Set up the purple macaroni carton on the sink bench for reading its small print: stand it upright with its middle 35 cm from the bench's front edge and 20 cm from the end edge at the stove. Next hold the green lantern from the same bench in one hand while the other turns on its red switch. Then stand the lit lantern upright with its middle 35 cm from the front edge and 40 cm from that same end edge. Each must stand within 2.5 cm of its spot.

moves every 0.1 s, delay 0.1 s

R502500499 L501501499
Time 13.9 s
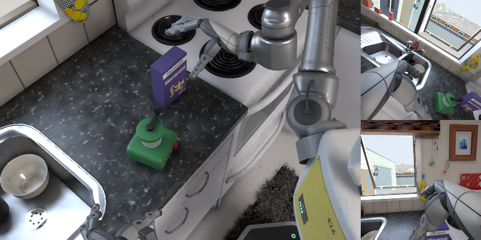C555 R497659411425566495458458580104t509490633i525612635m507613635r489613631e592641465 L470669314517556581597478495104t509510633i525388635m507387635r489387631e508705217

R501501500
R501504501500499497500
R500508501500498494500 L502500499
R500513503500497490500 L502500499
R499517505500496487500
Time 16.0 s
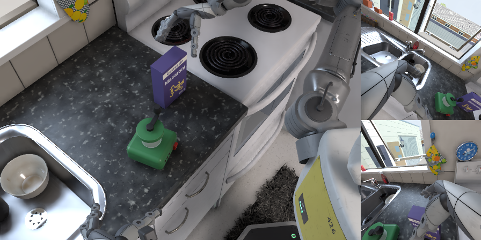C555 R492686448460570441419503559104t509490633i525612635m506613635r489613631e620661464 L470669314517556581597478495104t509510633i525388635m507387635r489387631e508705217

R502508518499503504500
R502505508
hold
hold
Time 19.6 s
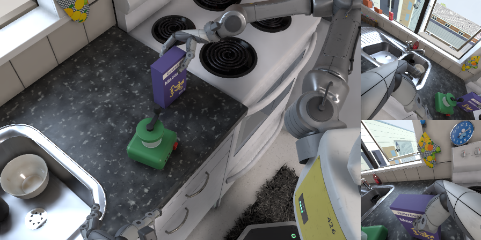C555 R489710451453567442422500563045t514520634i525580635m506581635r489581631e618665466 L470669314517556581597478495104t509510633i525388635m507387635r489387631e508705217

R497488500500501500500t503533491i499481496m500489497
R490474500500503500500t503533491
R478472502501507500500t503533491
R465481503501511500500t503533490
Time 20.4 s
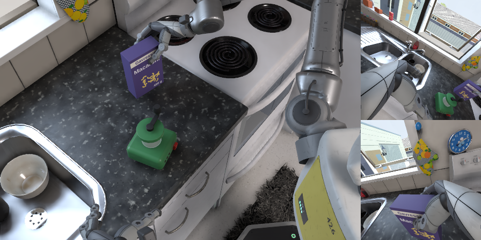C555 R466702453443567453437501578044t514520634i525579635m507580635r489580631e596645466 L470669314517556581597478495104t509510633i525388635m507387635r489387631e508705217

R478511503501512502500t503533491
R492510501501508502500t503533490
R500506500501504501500t503533490
R502502499t503533491
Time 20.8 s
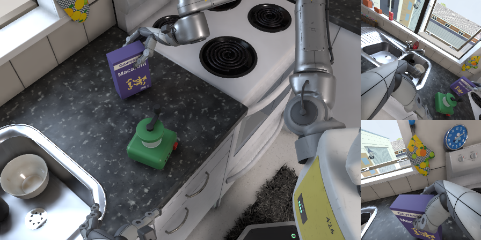C555 R457707454436567462449500586044t514520634i525579635m507580635r489580631e583648469 L470669314517556581597478495104t509510633i525388635m507387635r489387631e508704217

Rt503533491
Rt503533491
Rt503533491
R502502499t503533491
R502505499499500501500t503533491
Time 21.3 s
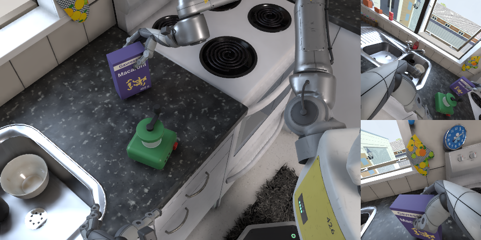C555 R457708454436567462449500586044t514520634i525579635m507580635r489580631e583648470 L470669314517556581597478495104t509510633i525388635m507387635r489387631e508705217

R502507499498500501500t503533491
R502507499t503533491
R502505499t503533491
Rt503533491
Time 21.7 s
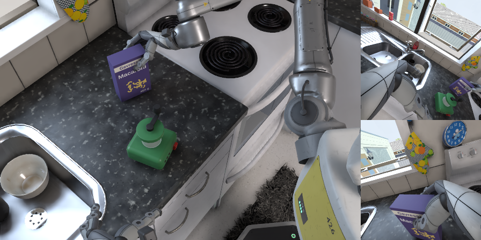C555 R457710454435566461449501586044t514520634i525579635m507580635r489580631e582649470 L470669314517556581597478495104t509510633i525388635m507387635r489387631e508705217

Rt503533491m499490498
Rt503533491
Rt502529493i498484496m500492498
Rt501512498i499493499m500496499r500498500
Rt500499500i501500500m500500499r500501500
Ri500501500m500501500
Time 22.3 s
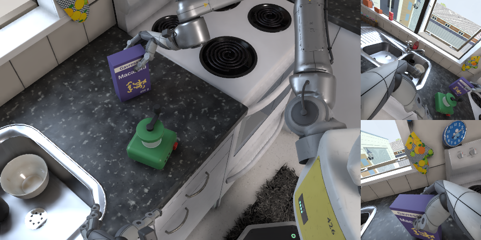C555 R457710454435565461449501586045t513519634i525580635m507581635r489581632e582649470 L470669314517556581597478495104t509510633i525388635m507387635r489387631e508705217

R502501499m500501500r500501500
Rt500501500i500501500m500501500r500501500
Rt500499500i500502500m500502500r500502500
Rt499495500i500506500m500506500r500505500
R501500499t499492500i500508500m500508500r500508500
Rt499491500i500509500m500510500r500510500
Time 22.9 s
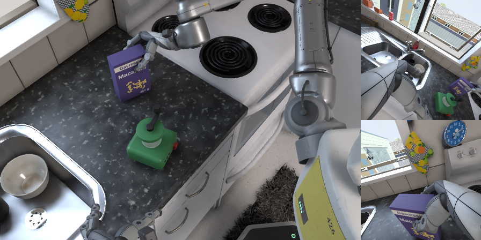C555 R457711454435566461449501586053t513516634i525584636m507585635r489584632e582649470 L470669314517556581597478495104t509510633i525388635m507387635r489387631e508705217

Rt499492500i499510500m500510500r500510500
Rt499492500i499510500m500510500r500510500
Rt499493500i500507500m500507500r500508500
hold
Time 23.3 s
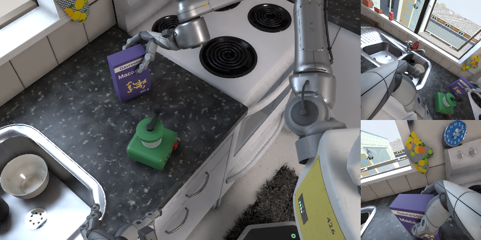C555 R457711454435566461449501586077t511505634i525598636m507598635r489598632e582649470 L470669314517556581597478495104t509510633i525388635m507387635r489387631e508705217

R502499499 L501501500t500499500i500501500m500501500r500501500
R508488503 L498510514501505502500t500498501i500503501m500501500r500504500
R516475508 L495521532502510503500t500493502i500504501m500503500
R520467510 L494527543502513504500t500498500i500501500m500501500r500501500
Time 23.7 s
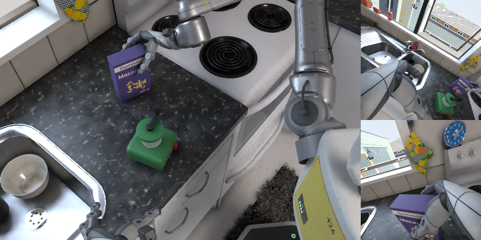C555 R458709455435566461449501586085t510501634i525601636m507601635r489602632e584648469 L470670316519556581597479492104t509509633i525389635m507388635r489388631e507706218

R520465510499500501500 L493528545502513505500r500501500
R519464507 L493529544502513505500t500494501i500504501m500503500
R518463502500498501500e525494491 L493529544502513505500t500501500i500501500m500501500
R509468483499496501500 L493528544503514505500m500501500
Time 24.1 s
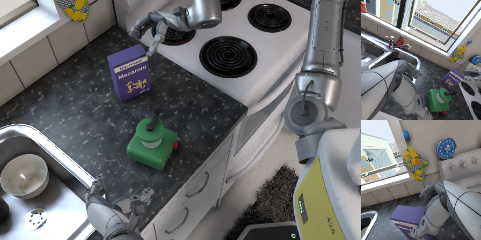C555 R466694460435565461450501587085t510501634i525601636m507601635r489602632e596641464 L467682335531556577595485473098t510505634i525392636m506390635r489391631e504715231

R498476464498494502500 L492528545503514504500
R490482452498492503500 L491529544502513504500
R488483449498492503500 L492529544502512505500
R489483448498492503500 L493528545503512505500
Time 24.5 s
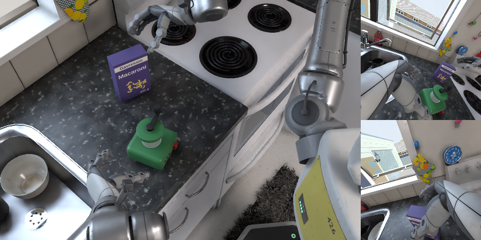C555 R466682447436563455443501582085t510501634i525601636m507602635r489602632e598641463 L463694354544556571588491452099t509506634i525392635m506391635r489391631e501720246

R489483448498492503500 L494527545503513505500
R489483450499492503500 L495523537502511504500e494489527
R489484453499492503500 L496517527501507503500e493482514
R494489467499495503500 L498510514501503502500e495487507
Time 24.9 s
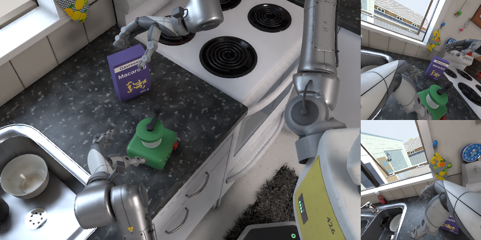C555 R461675425440559447434501575085t510501634i525601636m507602635r489602632e588643467 L461705373553556563577498436099t509506634i525392635m506391635r489391631e499720260

R499496485499498502500
L502500500
L502500499500500501500
R501500500
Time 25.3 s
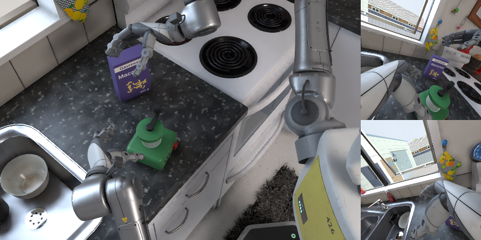C555 R459672416441557444431500572085t510501634i525601636m507602635r489602632e583646468 L460708376554557562575500434099t509506634i525392635m506391635r489391631e498717261

hold
hold
hold
hold
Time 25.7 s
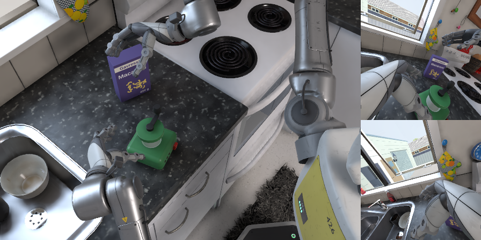C555 R459672417441557443431500572085t510501634i525601636m507602635r489602632e583646468 L460708376554557561575500434099t509506634i525392635m506391635r489391631e498717261

R502500498 L502500498
L502500498
hold
R502501499
hold
L505504504t500498500i500503500m500503500r500503500e499496500
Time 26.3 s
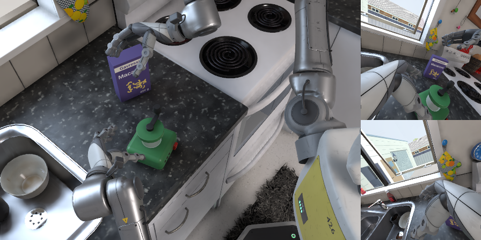C555 R459672417441557443431500572085t510501634i525601636m507602635r489602632e583646468 L460708376554557561575500434099t509506634i525392635m506391635r489391631e498717261

L514513514i500501500m500501500r500504500e499496499
R501500499 L521521523t500490502i500505501m500503500e501503506
L524524526t500500499i500502500
L523522525t499500500i500501500m500501500
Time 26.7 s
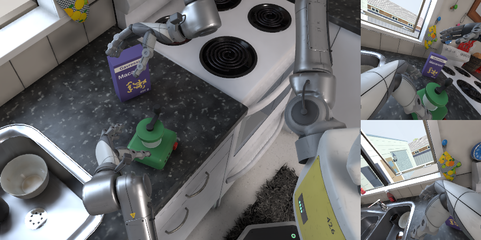C555 R459672416441557443431500572085t510501634i525601636m507602635r489602632e583646468 L465713382554557561575500434093t510503635i525394636m506393635r489395631e498717261

L519519521t499491501i500505501m500503501
L514515514t500500499i500499499m500501500
L509507506t499498500i500501500m500502500
Lt499492500i500505500m500504499
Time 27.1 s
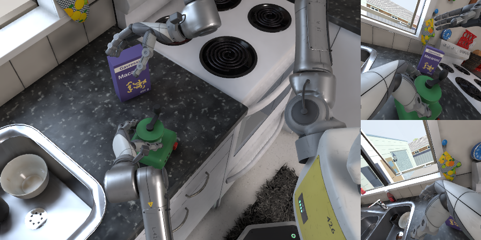C555 R459672417441557443431500572085t510501634i525601636m507602635r489602632e583646468 L472721391554557561575500434084t511497635i525399636m506396636r489395631e501723267

L501500499t500503499i500498500m500499500
hold
Lt499505499i500500499m500503500r500503500
L502501500t500497500r500505500
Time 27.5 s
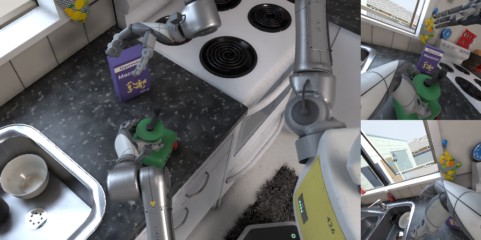C555 R459672417441557443431500572085t510501634i525601636m507602635r489602632e583646468 L473721392554557561575500434087t510499634i525396636m506396635r489395631e501724267

L502502500i500504500m500505500r500505500
Lt501496500i500505500m500505500r500505500
Lt501497500i500505500m500505500r500505500
L502500499t501497500i500505500m500505500r500505500
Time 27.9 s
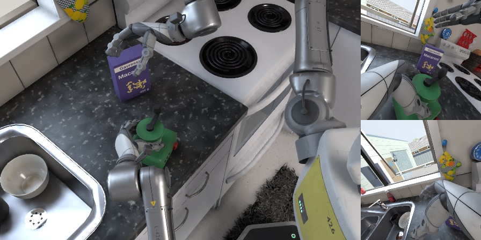C555 R459672417441557443431500572085t510501634i525601636m507602635r489602632e583646468 L473722392554557561575500434078t511497634i525402635m506402635r489401631e501724267

Lt501497500i500505500m500505500r500505500
Lt501496500i500505500m500505500r500505500
Li500505500m500505500r500505500
Rt500502500i500502499 Lt501496500i500499500m500505500r500505500
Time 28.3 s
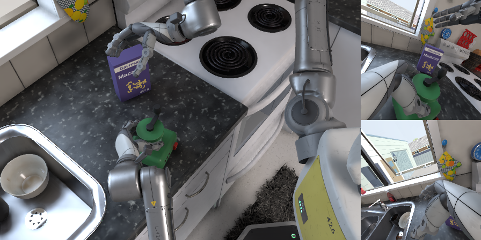C555 R459672417441557443431500572085t510501634i525601636m507602635r489602632e583646468 L473722392554557561575500434068t512493634i525408635m506409635r489408631e501724267

Rt503521503i501514496m500508500r500502499 Lt501496500m500505500r500505500
Rt509553499i502530489m499524500r498515498 Lt501496500m500505500r500505500
Rt514578483i503543477m499542490r496531491 Lt501496500m500501500r500505500
Rt516580465i502535476m498547480r494538484 Lt501496500r500505500
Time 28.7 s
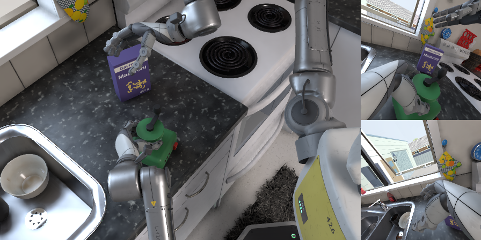C555 R459672417441557443431500572075t514524637i526617631m507613636r488608631e583646468 L473722392554557561575500434061t512488634i525407635m506414636r489414631e501724267

Rr495531483 Lt500500499r500501500
Ri501509491m499514489r497517488 Lt500496500i500503500m500502499
Rt502506493i500502498r499507494 Lt500496500
Rt499496501i495485514m499484510r499497502 Lt500496500i500503500m500503500
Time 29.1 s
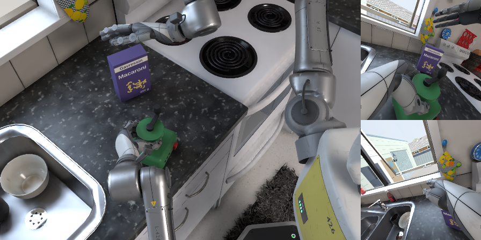C555 R459672417441557443431500572038t530602604i529653607m505660616r482650612e583646468 L473722392554557561575500434060t513486634i525407635m506414635r489417631e501724267

Rt497480501i490451531m499438520r501466517 Lt500496500m500503500
Rt494462493i491416527m501400491r505413506 Lt500496500
Rt494452485i496419511m503414455r507403462 Lt500496500
Rt496465485i500452499m501457452r505439444 Lt500496500
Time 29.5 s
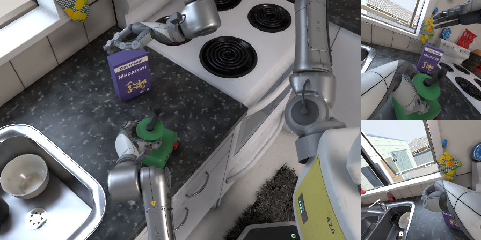C555 R459672417441557443431500572000t527584603i518603637m505590632r484604629e583646468 L473722392554557561575500434058t513486634i525408635m506414635r489417631e501724267

Rt499485488i501481497r502483463 Lt500496500
Rt500497497i500497499m501498492 Lt500496499
Rt500498498i500496499m501500495r500500495 Lt500496499
Ri500496499 Lt500492499i500504500m500504499
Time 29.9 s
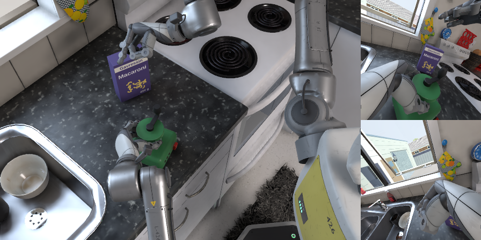C555 R459672417441557443431500572000t523550588i518556636m506547584r489543576e583646468 L473722392554557561575500434058t513486634i525408635m506414635r489417631e501724267

Ri500497499m500500498 Lt501479497i500511499m500508498
Lt502468493i499518498m500511497
Lt502467493m500512498
Lt502466492i500517498m500514497r500502500
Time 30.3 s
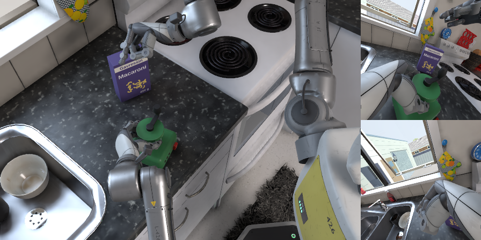C555 R459672417441557443431500572000t523548587i519551634m507547580r489543572e583646468 L473722392555557561575500434054t513484633i524412635m506415635r489417631e501724267

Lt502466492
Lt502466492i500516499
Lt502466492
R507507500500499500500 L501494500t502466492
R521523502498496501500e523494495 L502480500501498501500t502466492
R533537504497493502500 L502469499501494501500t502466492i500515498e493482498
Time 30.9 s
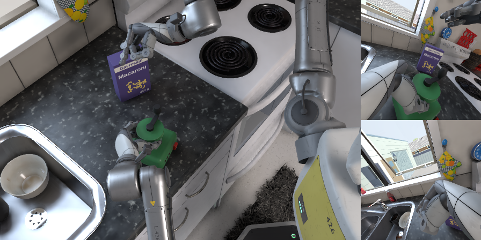C555 R460673417441557443431500572000t523548587i519551634m507547580r489543571e584645468 L473721392555557561575499434054t513484634i524413635m507415635r489418631e501723267

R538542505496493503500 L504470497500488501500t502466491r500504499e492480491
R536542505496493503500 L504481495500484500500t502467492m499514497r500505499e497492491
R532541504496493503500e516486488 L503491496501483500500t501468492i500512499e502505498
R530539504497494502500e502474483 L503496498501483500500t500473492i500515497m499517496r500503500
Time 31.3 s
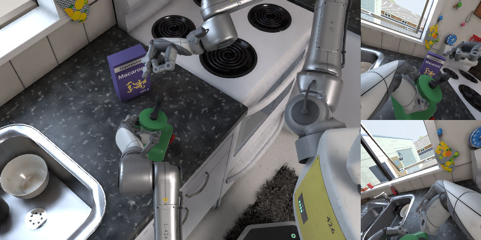C555 R474689419445552434424501565000t523548587i519551634m507547580r489543571e599641463 L474711392544558569584499446041t514475633i524417635m507418635r489421630e499718264

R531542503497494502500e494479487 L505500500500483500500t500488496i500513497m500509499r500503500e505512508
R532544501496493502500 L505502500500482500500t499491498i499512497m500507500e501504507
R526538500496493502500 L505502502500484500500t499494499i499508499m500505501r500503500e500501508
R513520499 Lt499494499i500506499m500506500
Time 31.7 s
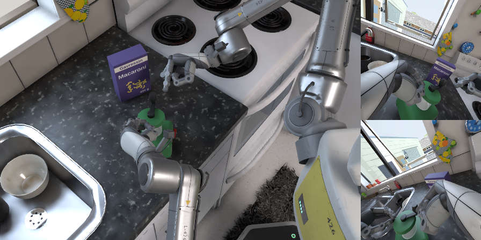C555 R487706421449546427418501557000t523548587i519551634m507547580r489543571e600634459 L473709391524557579596500471000t520447625i524435632m506436631r489425630e500722265

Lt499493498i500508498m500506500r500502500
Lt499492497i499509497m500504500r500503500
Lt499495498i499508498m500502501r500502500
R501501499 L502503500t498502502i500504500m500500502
